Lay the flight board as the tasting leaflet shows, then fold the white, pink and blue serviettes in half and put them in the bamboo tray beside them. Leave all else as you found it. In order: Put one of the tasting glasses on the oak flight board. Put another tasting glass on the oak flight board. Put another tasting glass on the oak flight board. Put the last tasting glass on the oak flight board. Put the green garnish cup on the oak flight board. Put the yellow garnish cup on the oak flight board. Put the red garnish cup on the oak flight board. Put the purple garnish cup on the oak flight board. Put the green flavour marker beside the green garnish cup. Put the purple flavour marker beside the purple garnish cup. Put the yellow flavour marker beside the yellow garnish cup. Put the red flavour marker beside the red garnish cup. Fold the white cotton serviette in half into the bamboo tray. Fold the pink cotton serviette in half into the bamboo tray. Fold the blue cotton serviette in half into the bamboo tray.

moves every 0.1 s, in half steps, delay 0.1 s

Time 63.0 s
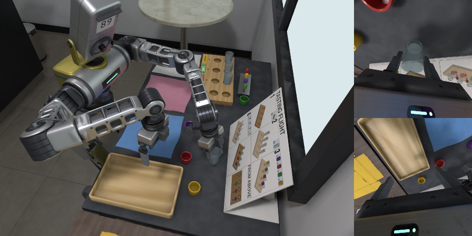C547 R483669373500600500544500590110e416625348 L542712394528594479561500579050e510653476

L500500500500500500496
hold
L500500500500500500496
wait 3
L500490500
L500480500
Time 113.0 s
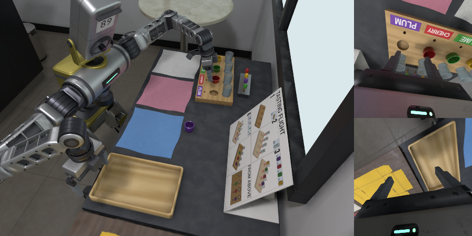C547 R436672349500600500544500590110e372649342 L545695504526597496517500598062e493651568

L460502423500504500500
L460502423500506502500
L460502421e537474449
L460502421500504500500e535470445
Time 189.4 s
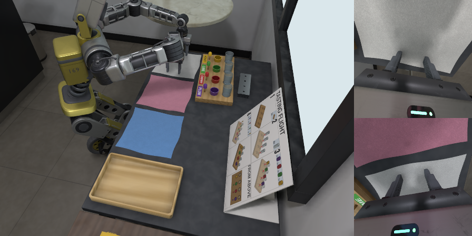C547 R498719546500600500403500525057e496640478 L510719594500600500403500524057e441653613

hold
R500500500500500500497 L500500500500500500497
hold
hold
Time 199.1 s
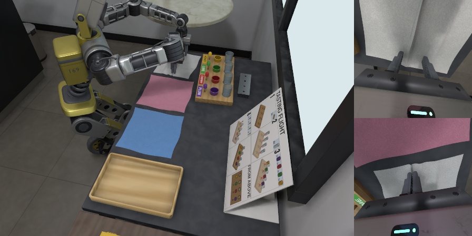C547 R498719546500600500403500525002e496641478 L509718591500600500403500524050e441653612

L500508500
L500506500
hold
L500502500500500500495
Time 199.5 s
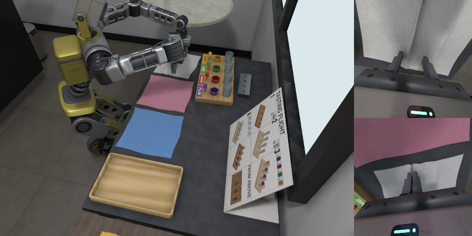C547 R498719546500600500403500525002e496641478 L509720591500600500403500524050e441654612

hold
hold
L502504500
L502504500500500500495
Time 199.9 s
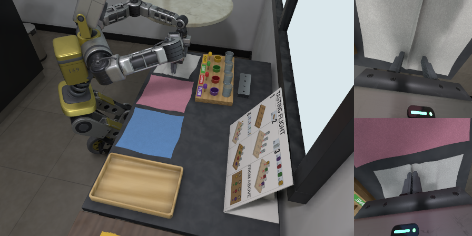C547 R498719546500600500403500525002e496641478 L509720591500600500403500524045e441654612

hold
hold
L500504500500500500494
hold
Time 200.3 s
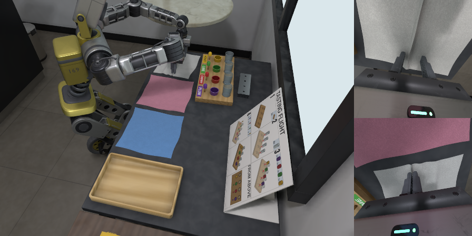C547 R498719546500600500403500525002e496641478 L509720591500600500403500524035e441654612

hold
hold
L500504500500500500495
hold
hold
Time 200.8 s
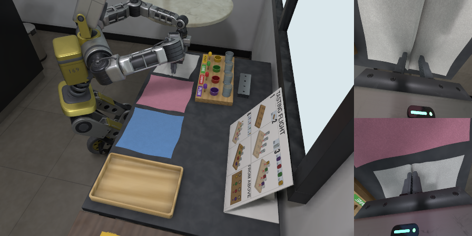C547 R498719546500600500403500525002e496641478 L509720591500600500403500524031e441654612

hold
L500504500498500500494
hold
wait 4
L500504500500500500495
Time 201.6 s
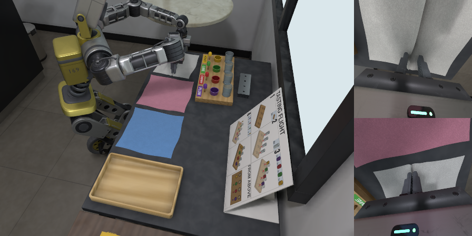C547 R498719546500600500403500525002e496641478 L509720591500600499403500524025e441654613

hold
hold
hold
L502504500500500500494
hold
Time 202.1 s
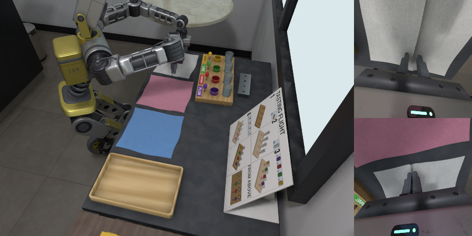C547 R498719546500600500403500525002e496641478 L509720591500600499403500524021e441654613

hold
hold
L500504500500500500495
Le500492498
hold
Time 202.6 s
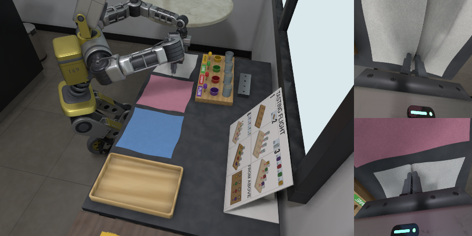C547 R498719546500600500403500525002e496641478 L509720591500600500403500524011e441654612

hold
hold
L500504502500500502496
hold
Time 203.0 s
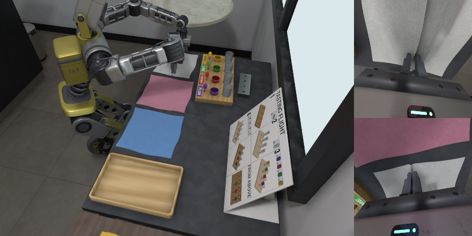C547 R498719546500600500403500525002e496641478 L509720591500600500403501524011e441653612

hold
hold
L500504502500500500495
hold
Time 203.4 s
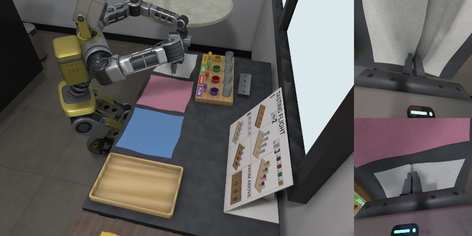C547 R498719546500600500403500525002e496641478 L509720591500600499403500525002e441653612

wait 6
R498500500500500502507
R498496500500500502514
R498494502
R493494503500500500512
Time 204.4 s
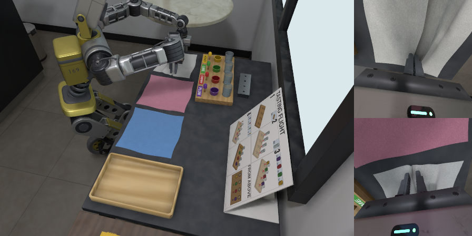C547 R498719546500600500403500525016e496641478 L509720591500600499403500525002e441653612

R489496502
R491498503
R495498503
R498500502
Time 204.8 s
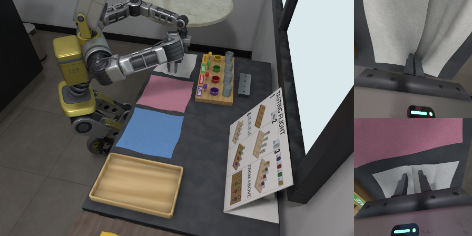C547 R496718547500600500403500525028e496640479 L509720591500600499403500525002e441653612

hold
hold
R497500504500500500510
R495500507
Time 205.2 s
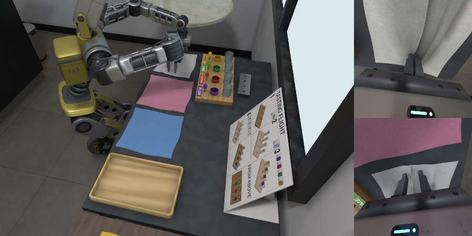C547 R495718547500600500403500525030e496640479 L509720591500600499403500525002e441653612

R495504505
R498508502
R500508500
R502506500
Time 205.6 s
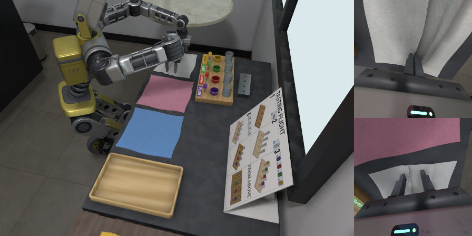C547 R494719548500600500403500525038e496641480 L509720591500600499403500525002e441653612

R502504500
R502504500
R502504500500500500495
hold
R500504500
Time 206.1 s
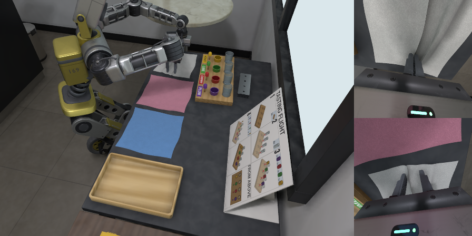C547 R495720548500600500403500525033e496641480 L509720591500600499403500525002e441653612

hold
R500504500500500500495
hold
R500504500500500500497
hold
